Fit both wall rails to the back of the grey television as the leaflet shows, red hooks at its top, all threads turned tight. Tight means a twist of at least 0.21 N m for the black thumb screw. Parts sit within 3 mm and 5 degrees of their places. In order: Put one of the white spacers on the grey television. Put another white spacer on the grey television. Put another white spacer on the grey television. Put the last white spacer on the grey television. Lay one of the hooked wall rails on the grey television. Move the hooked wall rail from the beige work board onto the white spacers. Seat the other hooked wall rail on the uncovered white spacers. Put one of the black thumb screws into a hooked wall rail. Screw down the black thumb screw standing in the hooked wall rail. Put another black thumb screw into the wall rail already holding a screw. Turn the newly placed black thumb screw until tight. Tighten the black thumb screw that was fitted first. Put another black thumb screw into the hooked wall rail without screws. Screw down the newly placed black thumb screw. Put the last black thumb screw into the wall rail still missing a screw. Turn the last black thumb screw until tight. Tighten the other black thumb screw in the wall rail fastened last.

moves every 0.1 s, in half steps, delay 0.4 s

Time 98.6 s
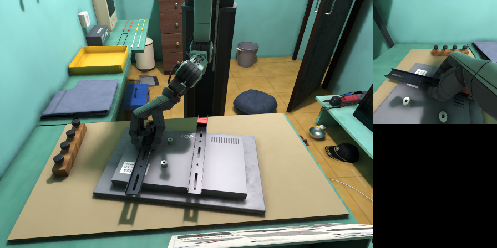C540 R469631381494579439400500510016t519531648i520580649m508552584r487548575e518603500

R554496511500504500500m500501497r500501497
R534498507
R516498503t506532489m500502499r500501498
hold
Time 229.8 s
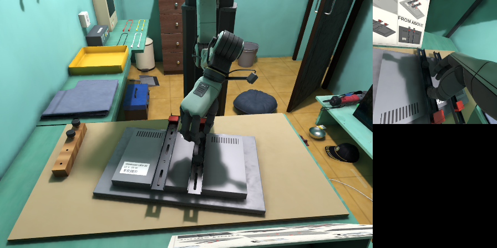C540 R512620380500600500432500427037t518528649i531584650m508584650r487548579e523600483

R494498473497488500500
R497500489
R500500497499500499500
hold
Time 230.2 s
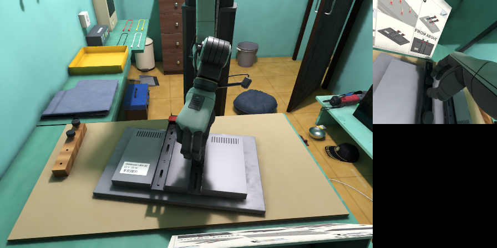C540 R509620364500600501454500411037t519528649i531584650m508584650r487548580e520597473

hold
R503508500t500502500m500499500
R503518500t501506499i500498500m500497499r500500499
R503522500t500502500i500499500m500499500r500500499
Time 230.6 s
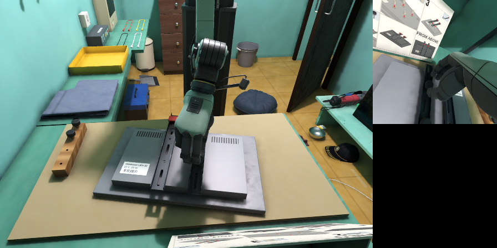C540 R509620362500600500457500410037t519528649i531584650m508584650r487548580e519596470

R500522500t500504499i500498499m500498499
R500516500t501514496i499493498m499493498r500500498
R500510500t500502500i500497500m500498500r500500501
Rt500495501m500497501
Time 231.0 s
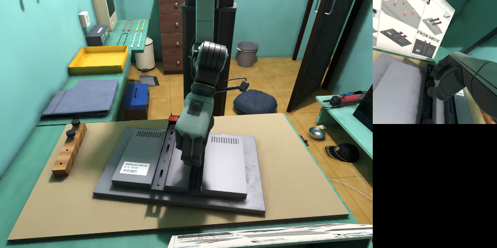C540 R509622362500600500457500410032t520532648i531583650m508582649r487548579e519596471

R499502499500502500500i501499501m500498501
R499502499500504500500i500497501m500496501
R500500500500508500500i500496500m500496500
R501498501500532500500i500495500m500495500
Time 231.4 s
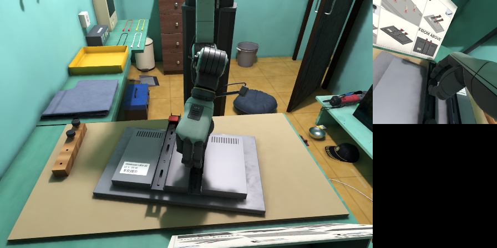C540 R510625362500600500457500410024t520535648i530578649m508578649r487548579e519597472

R501500501500556500500i500494500m500500499
R503500500501568501500t500504500i500498500m500497499
R501500501501572501500t501518496i498493497m499491496r500500497
R501500501501572501500t503530490i497487494m499484493r500500496
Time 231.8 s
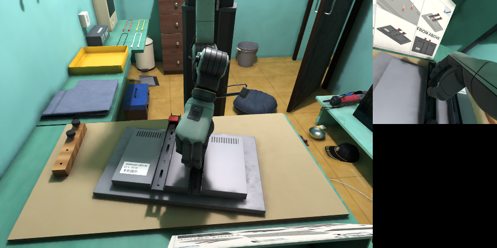C540 R509625362500600500451500413025t519531648i531575650m508575650r487548580e520597472

R501500501501570501500t504532488i497484494m499482492
R500498503500572500500m499482492r500500496
R500498503500568500500t505531488i497484494m499480491
R500498503503544500500r500500497
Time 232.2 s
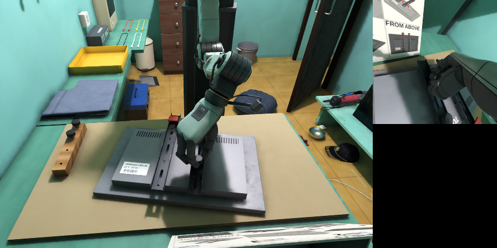C540 R510626361500600499415500448018t519536648i531572650m508575650r487548578e524593465

R500498503503518500500r500501497
hold
Rt507531488r500501497
Rt506525491i498488495m499483493
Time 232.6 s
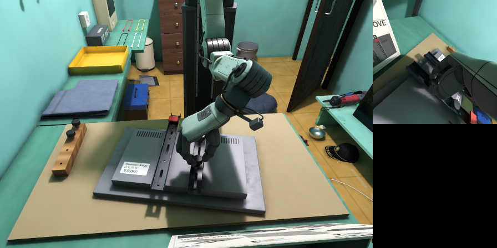C540 R509626361500600499400500495016t517538647i531571649m508575650r487548574e528586452

R502498504500496500500t502510498i499495499m500493498r500499500
R502498504500492500500t500499500i500501500m501500500r500499502
R502498504500490500500m500501500r500500502
R502500504501488499500i499500499
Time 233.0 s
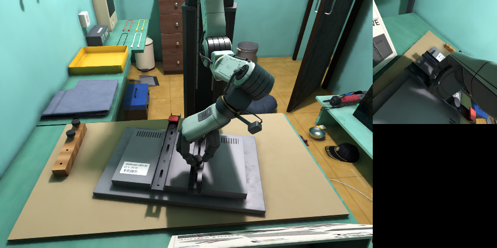C540 R509626361500600500400500499016t517538648i531571649m508575650r487550570e528584450

R500500503501484499500t499500499i499500499m499500499
R500500503500478500500t499498500i499501500m500502500
R500500503500472500500t500494500i500506500m500505499r500500502
R500498503500466500500t502495501i500507500r500499505
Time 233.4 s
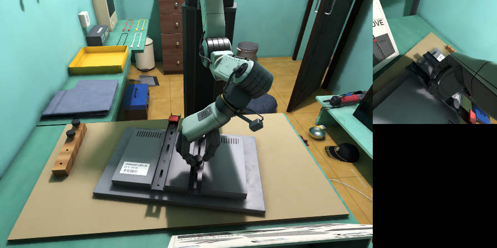C540 R510625361500600500400500492021t517536648i531574650m508577651r487549572e528585451

R499500501500460500500t502498501i500506500m500502500r500499506
R500500500500456500500t502500501i500502501
R500500500499454499500r500500503
R499500501499454499500t501502500m500499500r500500502
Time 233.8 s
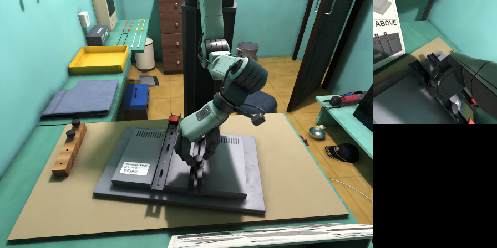C540 R510625362500600500403500474028t517532648i531578649m508580650r487549573e527588456

R499500501499460501500t500505500i500496500m500495500
R500500500499466501500t500505500i500493500m500495500
R500500500499480499500t500505500i500493500m500495500
Rt500504500i500493500m500495500
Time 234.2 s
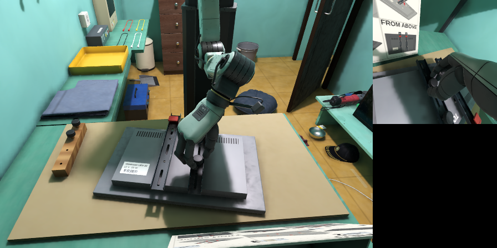C540 R510625362500600500418500443031t519531649i531582650m508581650r487548579e525592463

R500500500500502500500t500504499i500496499m500498499
R500500500500508500500t502518494i499491496m500492496r500500498
R500502500500530500500t504531488i497485494m499486493r500500496
R500500500500554500500t504535485i497482493m499484492
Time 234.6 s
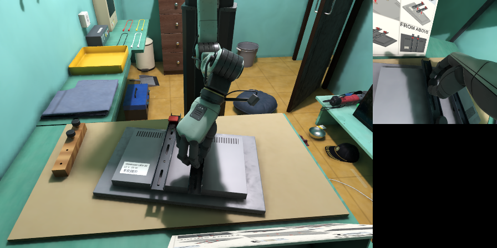C540 R509625362500600500431500428021t519536649i531576651m508576650r487548580e523595468

R500498500500564500500t505534486i497483494r500500496
R499498499500568500500t508533487i497482494m500483493r500500497
R499498501503568500500i496484494r500500497
R499498501503564500500t512533486m499482492r500501497
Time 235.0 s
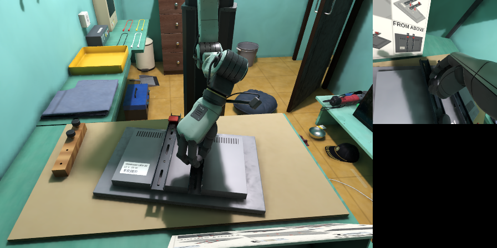C540 R510626362500600500420500440017t518538648i531573650m507575649r487548577e523594467

R500498503501542501500
R500498503500516500500t514534486r500501497
R499498504
Rt515534486r500501497
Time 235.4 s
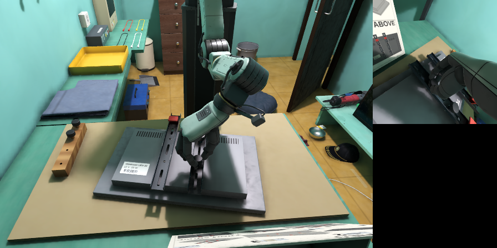C540 R510626361500600500401500486015t513539648i532571649m508576650r487548573e527588455

Rt513527490i497488495m500485493r500501499
R499498504501498499500t505511497i499495498m500494498
R499498504501492499500t499500500i500501500m500500501r500499502
R499498504500490500500t500499500m500501500
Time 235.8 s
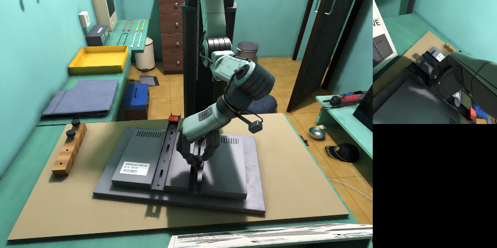C540 R510626361500600499400500498015t513539647i532571649m507575650r487550569e529584450

R500500503500488500500
R501500501500482500500t500500499i499500500m500501500
R500500500500478500500t500499500i499502500m500503500
R499500501500472500500t502494500i499507500m500506500r500500502
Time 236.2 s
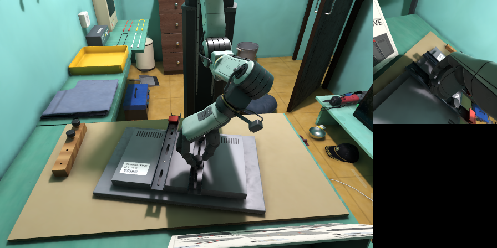C540 R509625361500600500400500495018t513537648i532573650m507576650r487550569e528585451

R500500500500466500500t505493501i499508500r500499506
R501500501500460500500t505496501i500505500m501502500r500499507
R500500500499456499500i500501500r500499506
R499500501499454499500t502501500m501499500
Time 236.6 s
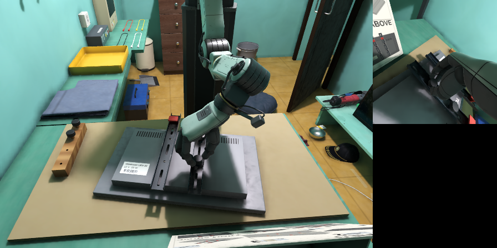C540 R509625361500600500402500481022t513535648i531575650m507579650r487549570e528587454

R499500501500454500500t502503500i500499500m500499500r500500502
R500500500500458500500t501506500i500495500m500496500
R500500500500466500500m500495500
R500500500500480500500t500504500i500495500m500495500
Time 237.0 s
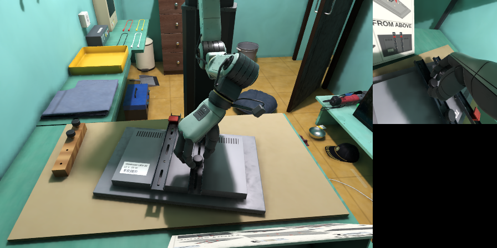C540 R509625362500600500413500451032t518530649i531581650m508582650r487548578e526591461

R500500500499496499500t500504500i500495500m500495500
Rt500499500i500495500m500499500
R500500500500506500500t500504499i499498499m500498499
R500502500500528500500t502518494i498492497m500491496r500501498
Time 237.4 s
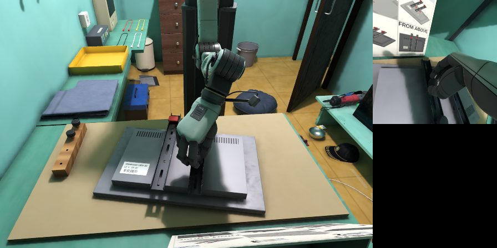C540 R509625362500600501430500428023t520535649i531577650m508577650r487548579e523595468

R500500500500554500500t503527491i498488496m499487495r500500496
R500500500500566500500
R500500500501568501500t506526491i498488496m499486494r500500497
R499498501501568501500r500500497
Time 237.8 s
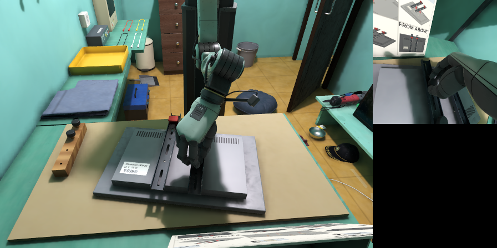C540 R509625362500600500427500431020t519536649i531574650m508576650r487548579e523595468

R499498501501566499500t511529489i497488495m500484493r500500497
R500498503501542499500t514532487i497487495m499483492r500501497
R500498503501516501500t516534487i496486495m499481492r500501497
Rt517533487r500501497
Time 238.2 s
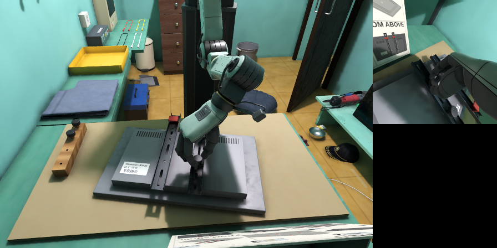C540 R510626361500600499404500473016t513539647i532571649m508576650r487549575e527590459

Rt518533486r500501497
R499498501501500499500t515527490i497488495m499485493
R499498501501496499500t506511498i499495499m499494498r500500501
R499498501501492499500t499500500i500499500m500501500r500499502
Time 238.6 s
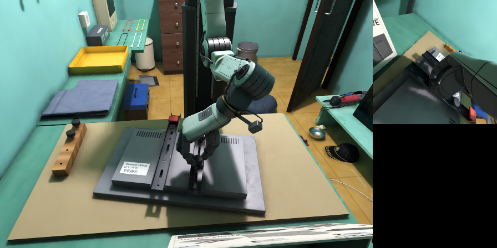C540 R510625361499600500400499499015t511540647i532571649m508575650r487549571e529584450

R500500503500490500500t499500500i500501500
R501500501500490500500t500500499m500501500
R501500501500486500500i500501500m500501500
R500500500499478499500t500498500i499501500m500503500
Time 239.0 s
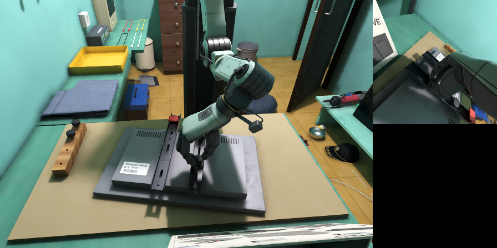C540 R509625361500600500400500496016t512538648i532572650m508575650r487550569e529584451

R500500500499472499500t502493500i499506499m500507499r500500502
R500500500500466500500t506492501i499507500m500506500r500499506
R500500500500460500500t506496501m500502500r500499507
R500498500500456500500t505499501i500502500m500499500r500500506
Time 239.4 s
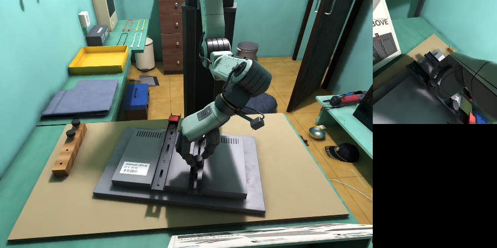C540 R510625362500600500401500486020t511537647i532575650m508577650r487549570e528586453

R499500501500456500500
R499500501499456499500t502502500i500499500m500499500r500500502
R500500500499458499500t501505500i500496500m500496500
R499500501500466500500t501505500m500495500
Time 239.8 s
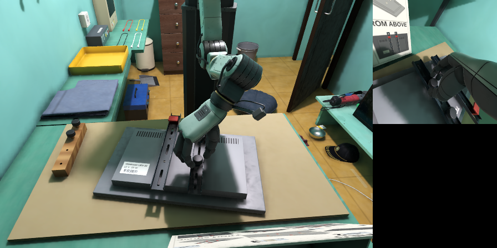C540 R510625362500600500409500459033t517530648i531582650m508583650r487548577e526590459

R499500501500482500500t501504500i500496500m500495500
R500500500t500504500i500496500m500495500
Ri500496500m500495500
R500500500500506500500t500499500i500496500m500501500
